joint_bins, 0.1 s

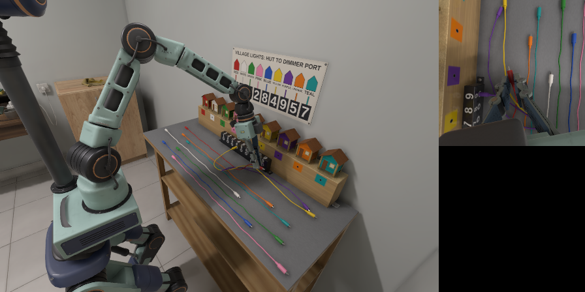R joints -24 32 -42 99 4 45 56, 556 -154 112, 13 -34 -93, -93 -36 0, 11. Torso joints 281. Base. Camera 51 -600 598, 49 69 -53, 82 -57 2

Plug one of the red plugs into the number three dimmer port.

123 121 131 133 125 125 121 0 128 128 128 128
